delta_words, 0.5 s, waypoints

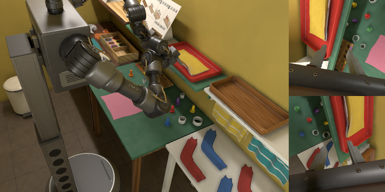R 206 706 1060, 55 78 30, 68 -63 37, 50. L 106 706 1243, 55 78 30, -68 63 -37, 51. Base. Camera 1155, 3 66 75, 100 -5 0

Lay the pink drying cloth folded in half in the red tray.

R away 2 tipaway 0 L away 1 B533502586
